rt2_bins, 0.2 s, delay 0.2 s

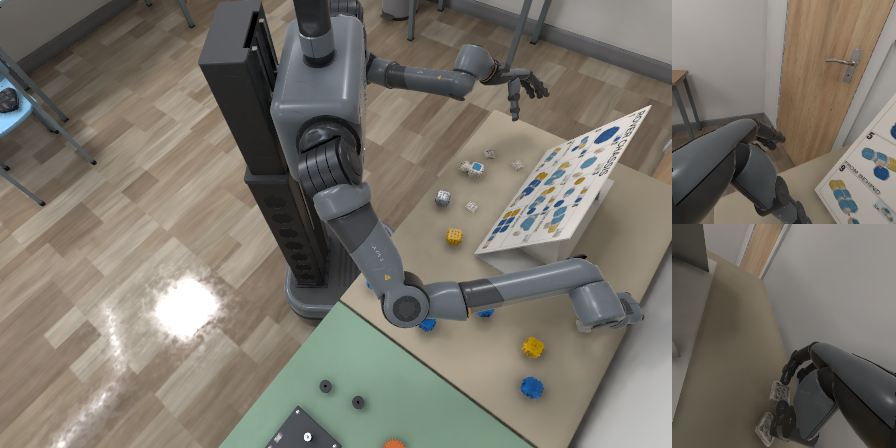R 668 -362 35, 2 -1 -100, 96 29 1, 10, tips 17 26 108, 25 63 109, 6 44 69, -13 41 62. L 569 200 136, 48 -47 -74, -71 -71 -1, 96, tips 17 13 122, 29 -106 123, 6 -107 125, -18 -107 121. Base. Camera 187 -674 1003, -13 49 -86, 99 7 -11

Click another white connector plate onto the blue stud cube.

0 96 113 137 128 128 110 255 128 129 128 127 127 128 128 128 126 128 128 127 128 128 128 128 128 128 0 128 128 128 128 128 128 128 128 128 128 128 128 128 128 128
